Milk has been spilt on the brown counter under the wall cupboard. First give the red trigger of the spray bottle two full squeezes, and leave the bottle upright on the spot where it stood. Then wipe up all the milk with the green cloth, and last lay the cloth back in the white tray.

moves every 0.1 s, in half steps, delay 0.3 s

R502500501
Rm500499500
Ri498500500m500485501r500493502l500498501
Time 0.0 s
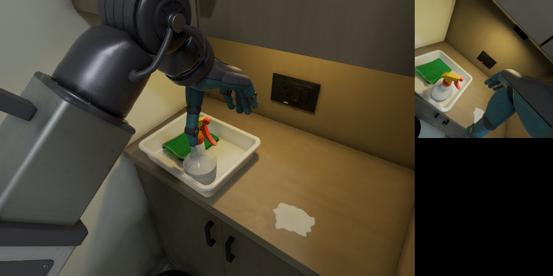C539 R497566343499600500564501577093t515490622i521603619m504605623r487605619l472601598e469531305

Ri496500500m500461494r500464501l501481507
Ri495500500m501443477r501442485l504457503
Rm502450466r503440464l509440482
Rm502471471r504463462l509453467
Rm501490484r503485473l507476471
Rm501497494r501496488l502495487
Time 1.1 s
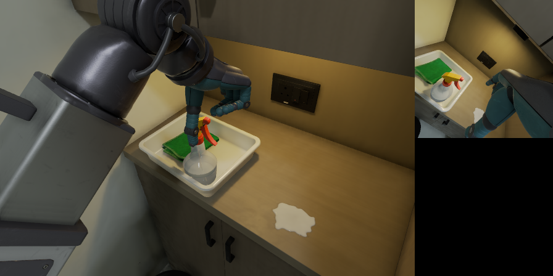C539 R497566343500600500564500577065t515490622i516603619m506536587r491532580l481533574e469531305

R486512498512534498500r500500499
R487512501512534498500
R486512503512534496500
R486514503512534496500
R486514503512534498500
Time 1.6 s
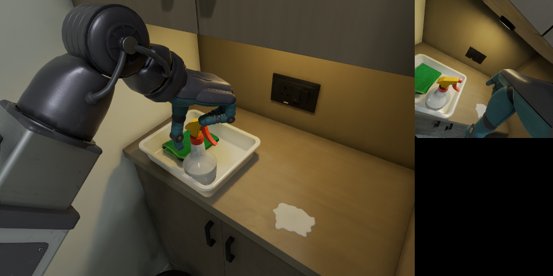C539 R493569343503599510583492555065t515490622i516603619m507536587r491531578l481532571e459536304

R488512504512534498500
R487512505512534498500
R487512505512534498500
R487514505512534498500
R488514508512532498500
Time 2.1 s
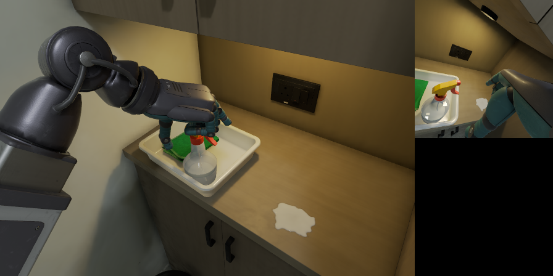C539 R489573344510598519596485524065t515490622i516603619m507536587r491531578l481532570e448542307

R487514510514532497500
R487514510514532497500
R489518511514532497500
R488518512517532496500
R487520516519530495500
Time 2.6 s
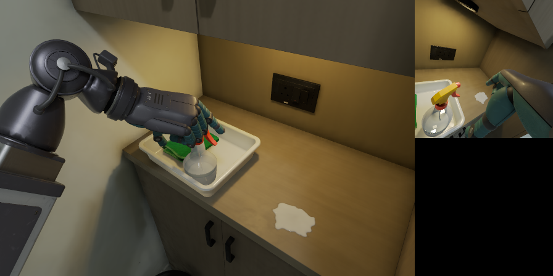C539 R485576346520594526598482491065t515490622i516603619m507536587r491531578l481532570e440547312

R490522520520528493500
R491524527521526491500
R492526534524524490500
R494526534524520490500
R498522532519516491500
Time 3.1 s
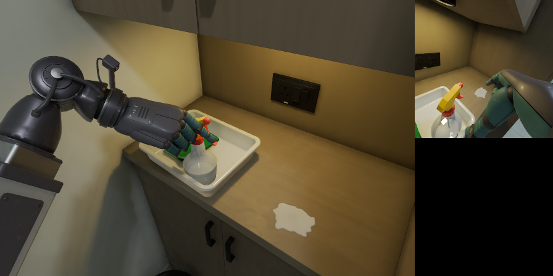C539 R482581350533588534590481461065t515490622i516603619m507536587r491531578l481532570e433554319

R500514522511510494500
R501506509
hold
hold
hold
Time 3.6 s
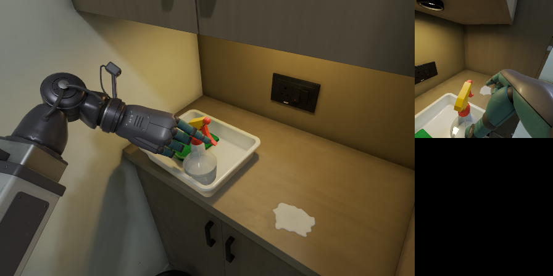C539 R481586358546579542582482445065t515490622i516603619m507536587r491531578l481532570e428563327

hold
hold
R506500500
hold
hold
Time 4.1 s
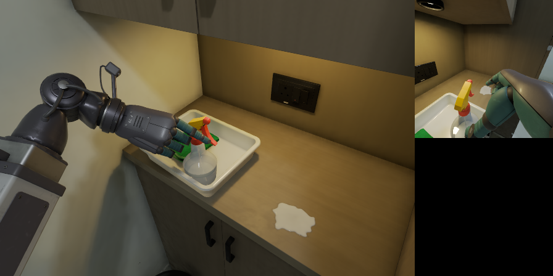C539 R481586358545579542582482445065t515490622i516603619m507536587r491531578l481532570e428563327

R504504502
R511520505502500501500t500504500i500497501
R520536510t500505500i499496501
R523536518t500505500i499496501
R523528523t500504500
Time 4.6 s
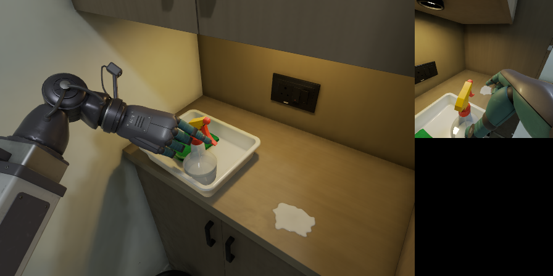C539 R481587358545579542582482445065t515490622i516603619m507536587r491531578l481532570e428563327

R522516524
R520506524
R517500522
R514500519
R509500510
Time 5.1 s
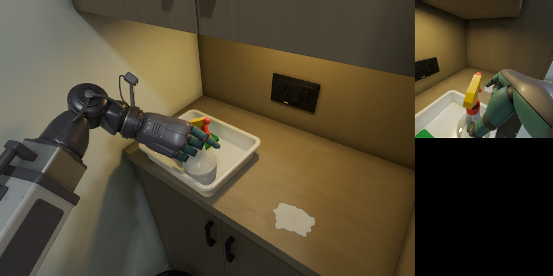C539 R487594363545579542582483445056t515497622i515599620m507536587r491531578l481532570e433569332

R506500502t500507501i501498501m500500499r500500499
Rt500499500i501503499r500501500
Rt500498500i500501500r500501500
Rt500498500i500497501r499500500
Rt500504500i500493502r500499500
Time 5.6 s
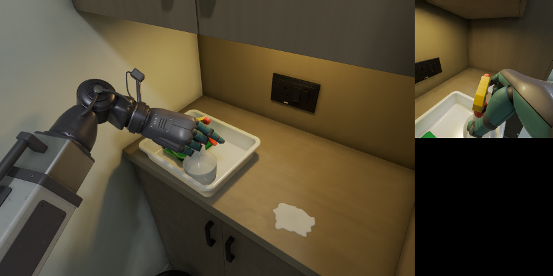C539 R489594367545579542582483445052t515500623i515598620m507536587r491531578l481532570e435569335

Rt500508499i500490502
Rt500510500i500490502
Rt500510500i500490502
Rt500509500i500492501
Rt500507500i499500500
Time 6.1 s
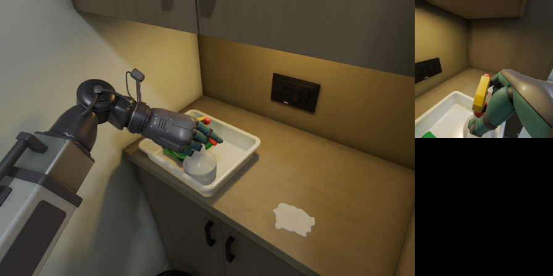C539 R489594367545579542582483445045t515504622i516591622m507536586r491531578l481532570e435569335

Rt500502500i500497500
Rt501511499i501481500m500499498r500500497l501499498
Rt502525495i503464496m500498496r500499496l501499496
Rt502535490i504456491m500498496r500499496l502499496
Rt502535490i503465492m500498496r500499496l502500496
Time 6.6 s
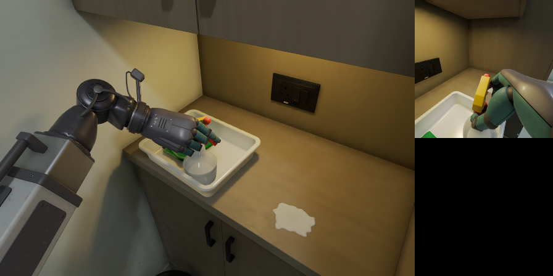C539 R489594367545579542582483445035t515511622i515586623m507536586r491531578l482532570e435569335

Rt504541484i505463487m500498496r500499496l502500496
Rm500499496r500499496l501500496
Ri507461486m500499496r500499496l501499496
Rt503539484i506460486m500499496r500499496l500499496
Rt502530490i504469492l500500498
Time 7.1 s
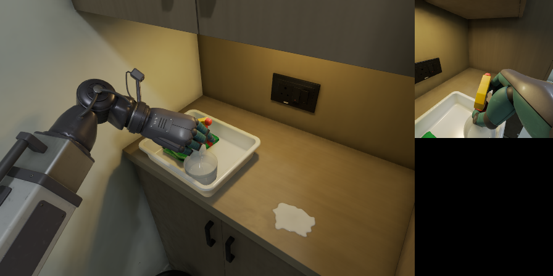C539 R489594367545579542582483445020t516518622i515573623m507533580r492530573l483531563e435569335

Rt500511498i501489499m500500501r500500501l500501501
Rt500501500i500501500m500501503
Rt500499500r500501502l500500502
Ri501498500
Ri500495500l500500501
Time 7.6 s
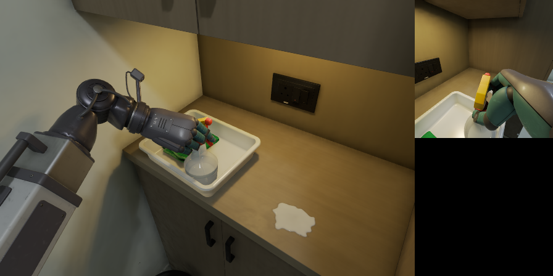C539 R488594367545579542582483445021t515518622i515575623m507532577r492529570l483531560e435569335

Rt501500499i500496500
Rt501497499i500501500m500501502r500500502l500500502
Rt501492500i500504500m500502505r500501503l500500505
Rt500491500i500504500m500502506r500501503
Rt499495500i499502499m499502505r500501503l500500504
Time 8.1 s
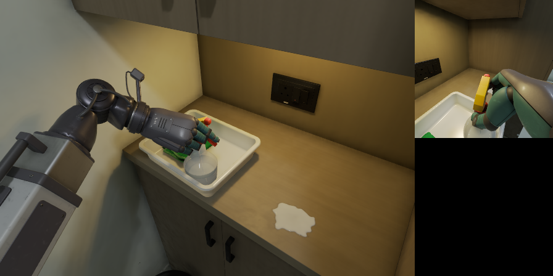C539 R489593366545578542582482445030t515513622i515583623m507533579r492530572l483531562e435569335

Rt499500500r499501503l500500503
Rt500503500m500501502
Rl500501502
Ri499499500
Rl500501502
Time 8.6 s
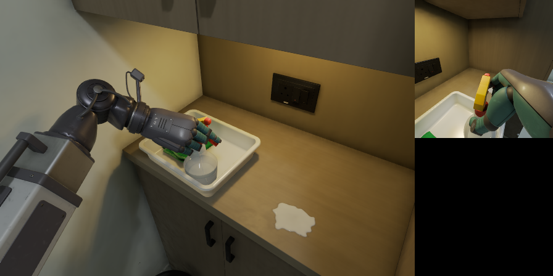C539 R489594366545578542582483445042t515506622i515589622m506536586r491531577l483531568e435569335

Ri500498500
hold
Rl500501502
hold
hold
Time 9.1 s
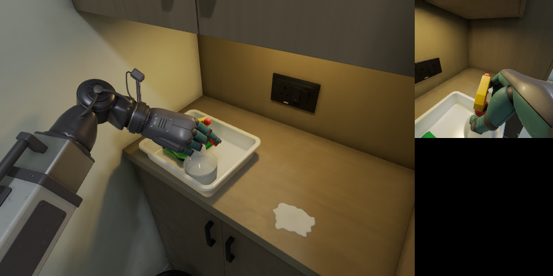C539 R489594366545579542582483445040t516508622i515589622m507536587r491532578l483532569e435569335

Rt499501500i500492501
Rt499505500l500500501
Rt500508500i500493501
Ri500497500
Rt501511499i501482499m500499498r501499497l501500499
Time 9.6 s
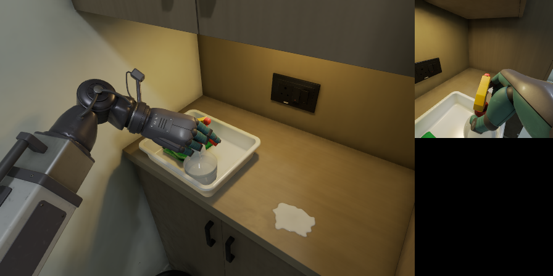C539 R489594366545579542582483445038t515508622i515586623m507536587r491532579l482532570e435569335

Rt502525495i503466495m500498496r501499496l501499497
Rt503537490i505455490m500498496l502499496
Rt502536489i504463490m500498496r500499496l502499496
Rt503540486i505464488m500498496r500499496l502499496
Rt503540485i506463487m500499496r500499496l501499496
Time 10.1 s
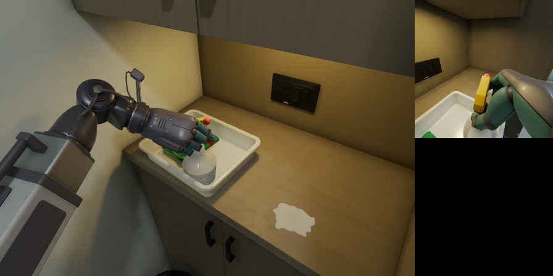C539 R488594367545579542582483445024t516515622i516572623m507535584r492531576l482531568e435569335

Rm500499496r500499496l501499496
Rt504538485m500499496r500499496
Ri503461486m500499496r500499496l500500498
Rt502520495i501479496m500500499r500500499l500501500
Rt500500501i501500500m500501502r500501502l500500502
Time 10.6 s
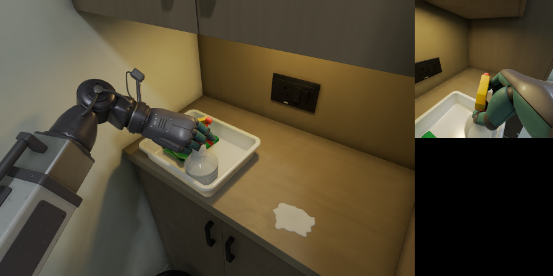C539 R489594367545579543582483445020t515518622i518572623m507533578r492529571l484530561e435569335

Rt500499500i501500500m500501503l500500502
Ri501499500
Rt500502499i500495500
Rt500502499i500495500
Rt500499499i500497500m500500501
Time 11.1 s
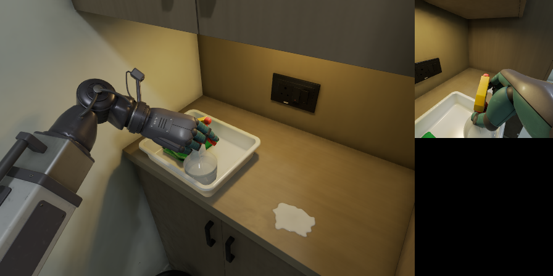C539 R489593366545578543582483445028t515513623i518580623m507533578r492530572l484530561e435568335

Rt499495499i498502500m500501504r499500503l500500503
Rt500491499i498505499m500502506r499501503l499502505
Rt500489500i497509499m500502506r500501503l499502505
Rt500490500i496512497m500502504r500501503l499501504
Rt500493500i498511497l499501504
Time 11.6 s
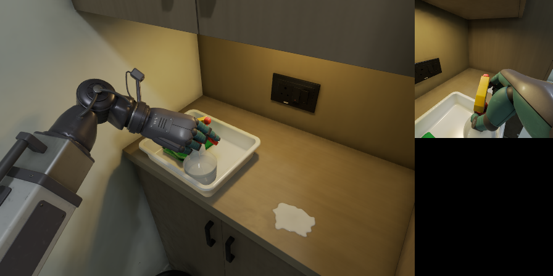C539 R489593366545578542582483445034t515510621i518585623m507534581r492530573l483530563e435569335

Ri500505499m500501502r500500502
Rt500499501l500501502
Rl500501502
hold
hold
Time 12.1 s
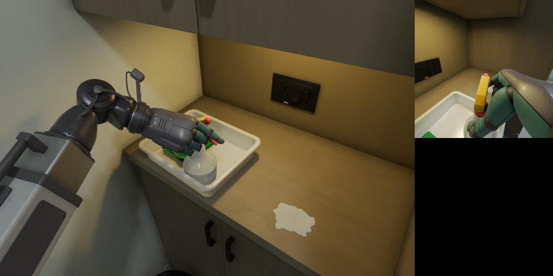C539 R489594367545579542582483445054t515498621i515598620m507536586r492531578l482532569e435569335

R485502474
R464504452497500501500
R435510464492498503500
R413520496487496505500
R408526529484488506500
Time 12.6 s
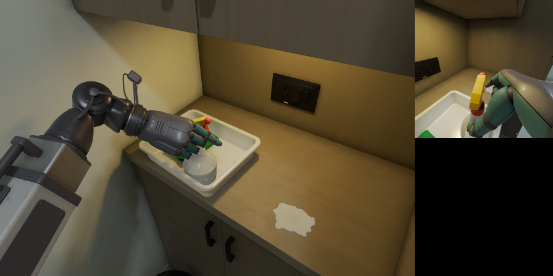C539 R486594363545579542582483445054t515498622i515597620m507536587r492531578l482532570e434569333

R419528555482480506500
R441528573484474506500
R465528583485468509500
R492526586485466511500
R515524582486464512500
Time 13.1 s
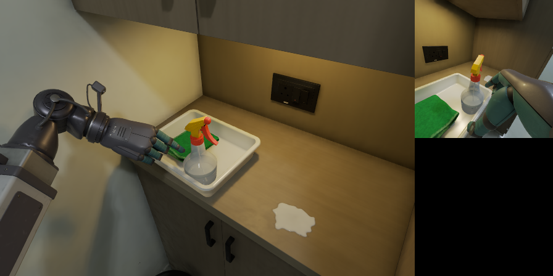C539 R464600367538585536588479456054t515498622i515597620m507536587r492531578l482533570e418571333

R535524577488464512500
R545524573490464513500
R555522566492464514500
R560520560493464512500
R556514547494470510500
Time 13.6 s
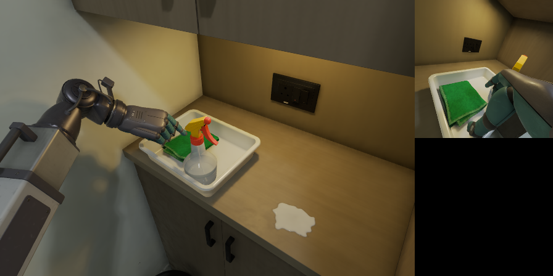C539 R465607388518592534598485488054t515498622i515597620m507536587r492531578l482533570e422572346

R546510535494476508500
R529506519
R512502507
hold
hold
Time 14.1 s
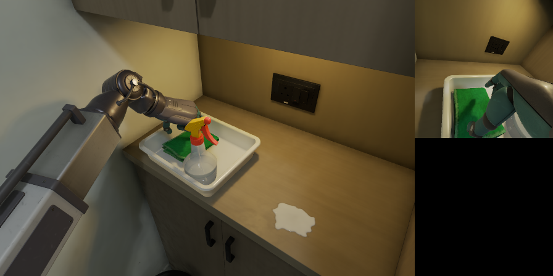C539 R476611401500596530599495515054t515498622i515597620m507536587r492531578l482533571e441572355

hold
Rt500498500i501502500m499506511r499501505l500500501
Rt500496500i504504499m498520526r498510524l499504513
Rt500494500i505506499m497549534r496538541l494524531
Rt500494500m499558524r495564535l491553530
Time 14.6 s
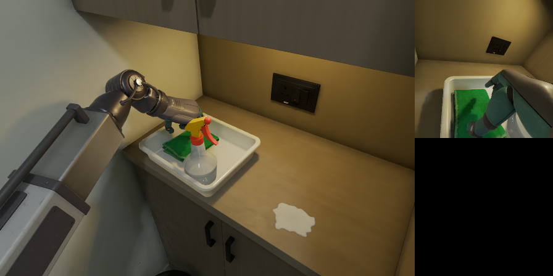C539 R477611402501595530599495516054t515498622i516597620m507536587r492531578l482533571e443572356

Rm500546509r498557517l490558515
Ri501501500m500525500r501534501l495541499
Rm500509499r501514497l500518495
Rr500509498l501509495
R502510501500498500500t500504500i500497501m500496500r500501498l501497501
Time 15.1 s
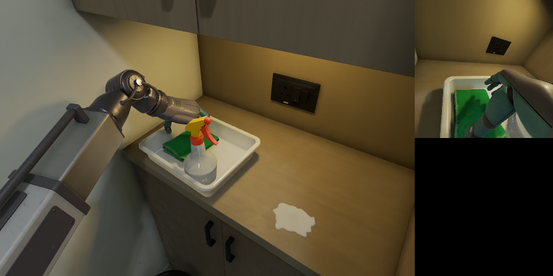C539 R477611402501595530599495516093t515490622i521603619m504600624r487594622l471588604e443572356

R500526500t500507500i500494502m500492500r500495499l500497502
R500538500t500510500i500491503m500489500r500490499l500498501
R500540500t500502500i500498500m500499500r500495500l500499500
R500536500499500502500t501516501i500492502m500496500r500496500l500498501
R501530498t500500499i500498501m500498500
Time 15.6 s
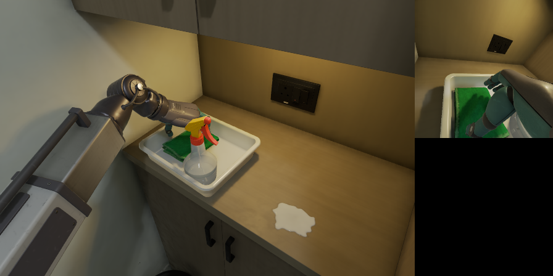C539 R477615402500595530598494516089t515495623i521599620m504599623r487599620l472595602e443574356

R503522499t500501499i500497501l500501500
Rt500503500i500495501m500498500r500497500l500498501
Rt500513500i500491501m500496500r500494500l500495502
Rt500514500i500491501m500495500r500494500l501494502
Rt500508500r500494500l501494502
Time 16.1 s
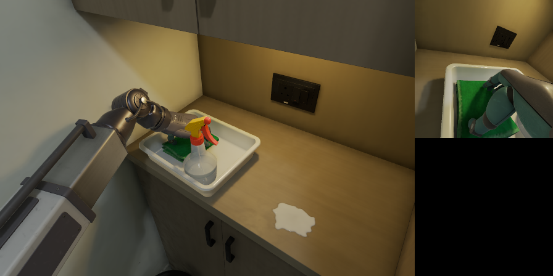C539 R476623402500595530599495517076t515502622i521592622m504594623r488594619l472594602e442581355

Rt500501499m500496499r500494500l500495502
Rt500498500m500498500r500495500l500496501
Rt500497500m500498500r500495500l500496501
Rm500498500r500496500l500497501
R500502500r500496500l500497501
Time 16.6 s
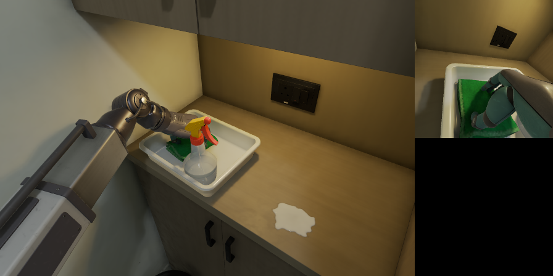C539 R476623402500596530599495516057t516514622i521583623m504588623r488585619l472586605e443581355

R500506500i500499500m500498500
R503510499r500497500l500498500
R503512499r500497500
R502514501m500499500l500499500
R502500501i500499500
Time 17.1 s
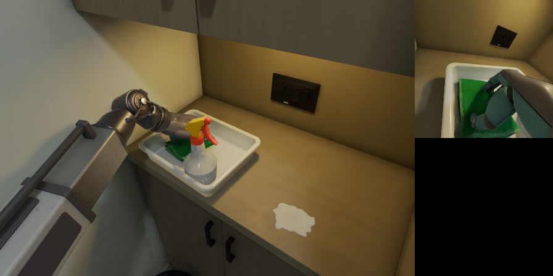C539 R476624402500596530598495517057t516512622i521582623m504585623r488581619l472581607e442582355

Rr499497500
Rm500499500l500499500
Rm500499500r500497500
hold
hold
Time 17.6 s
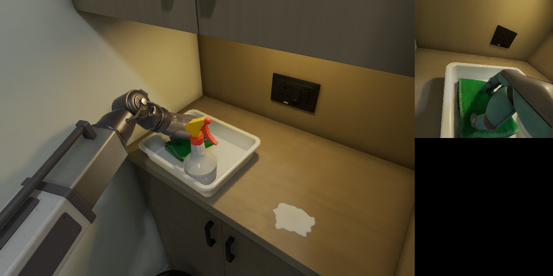C539 R476624402500596530598495517057t516511622i521581623m504584623r488580619l472580607e442582355

Rt499505499i500497500m500498500
R502504501t500518497i500490499m500494500
Rt501532492i500482498m500490499l500499501
R502504501t503538486i499477495m500486497r500496500l500497501
R502506501500500500500t503529487i499480495m500485497r500494500l500494501
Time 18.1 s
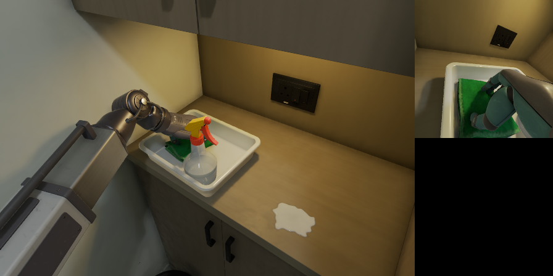C539 R476624402500596530598495517052t516514622i521579623m504583623r488578619l472579607e442582355

Rt502518492i500484495m500487497r500491500l500492501
Ri500483496m500490499r500490500l500491500
Rt502517492i500482495m500491499r499491500l501492500
Rt502519490i499480494m500491498r499492500l501494500
Rt502521489i499479493m500491497r500493500l500495500
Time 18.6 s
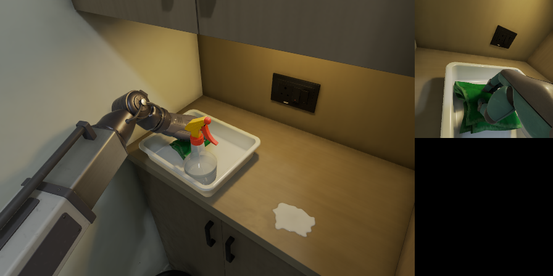C539 R476624402501596529598494517008t517543615i521564621m504567620r488572619l472573608e442582356

Ri499478493m500491497r500494500l500496500
Rt502522488i499477493m500491497r500494498l500497500
Ri498476493m501490497r500493498l500497500
Rt502523487i498476492m501489497l500497500
Rt502525486i498475491r500497499l500497500
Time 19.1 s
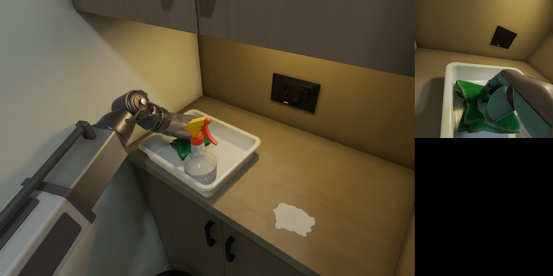C539 R477624402501596529598494517005t518543617i522564623m504563621r488563620l472562608e442582356

Ri498475491m500489496r500498499l500497500
R502506501t501528485i493476491m500487496l500497500
Rt503530483i494474489m501485495l500495499
Ri500472489
hold
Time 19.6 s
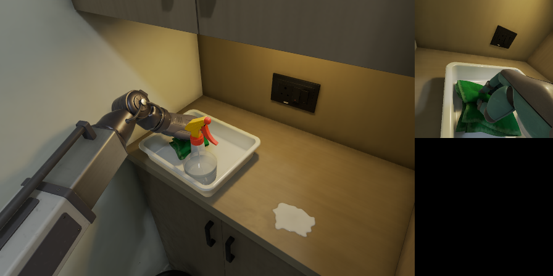C539 R476624402501596529598494517004t516542618i521562623m504561622r488558618l472558608e442582356

hold
hold
R502496501
R502476501
R506454500500502500500i496472489
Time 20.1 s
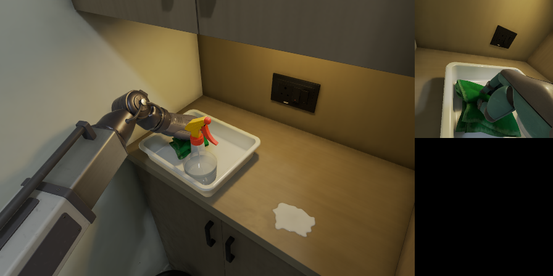C539 R476624402501596529598494517004t517542618i523562623m505561623r488558618l472553607e442582355

R529436499498510495500
R555424499493520491500
R569420501489522489500
R574424500491520490500
R582444486496522490500
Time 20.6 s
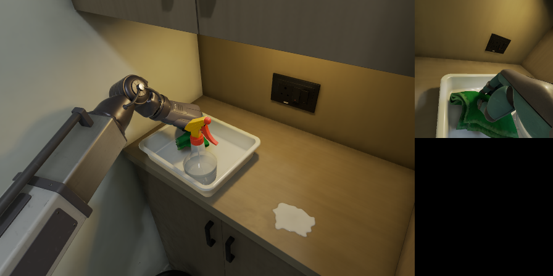C539 R480613401504596528599492512004t517543619i523562623m505561624r488557618l472553607e443575357

R593468469500524489500
R598482458504522491500
R599488455508518492500
R597492449510518496500
R593498443511518500500
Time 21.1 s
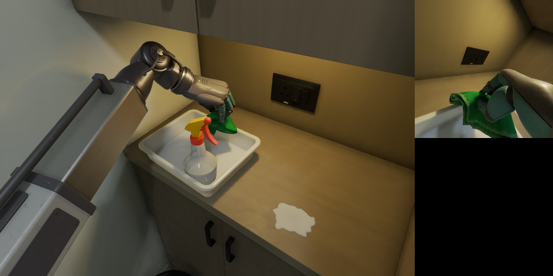C539 R500599399517596521599485494004t516543618i523562623m505561624r488557618l472553607e455562364

R587504432513518505500
R576510421516518509500
R556514408519520512500
R535520400521520513500
R510528398522522509500
